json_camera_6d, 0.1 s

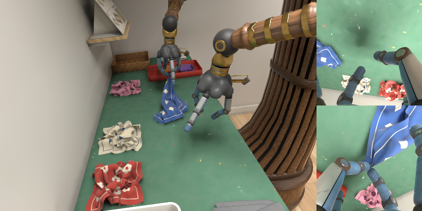R 60 -181 1228, 0 86 52, -99 9 -15, 0, tips 0 -12 175, 116 0 177, 0 7 173, -116 0 177. L 193 25 820, -6 77 64, 76 44 -47, 35, tips 0 27 179, 146 0 157, 0 -27 179, -146 0 158. Base. Camera 644, -10 -84 -52
{"right": {"position": [0.060, -0.181, 1.228], "rotation": [0.171, 0.508, -0.844, -0.985, 0.087, -0.147], "gripper": 0.000, "thumb": [0.000, -0.012, 0.175], "index": [0.116, 0.000, 0.177], "middle": [0.000, 0.007, 0.173], "ring": [-0.116, 0.000, 0.177]}, "left": {"position": [0.193, 0.025, 0.820], "rotation": [0.642, -0.461, 0.613, 0.765, 0.442, -0.468], "gripper": 0.035, "thumb": [0.000, 0.027, 0.179], "index": [0.146, 0.000, 0.157], "middle": [0.000, -0.027, 0.179], "ring": [-0.146, 0.000, 0.158]}, "base": [0.000, 0.000, 0.000]}

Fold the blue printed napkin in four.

{"right": {"position": [0.060, -0.180, 1.250], "rotation": [0.282, 0.492, -0.824, -0.959, 0.146, -0.241], "gripper": 0.000, "thumb": [0.000, 0.000, 0.167], "index": [0.116, 0.000, 0.177], "middle": [0.000, -0.009, 0.162], "ring": [-0.115, 0.000, 0.177]}, "left": {"position": [0.191, 0.021, 0.840], "rotation": [0.642, -0.461, 0.613, 0.765, 0.443, -0.468], "gripper": 0.035, "thumb": [0.000, 0.027, 0.179], "index": [0.146, 0.000, 0.158], "middle": [0.000, -0.028, 0.179], "ring": [-0.146, 0.000, 0.157]}, "base": [0.000, 0.000, 0.000]}
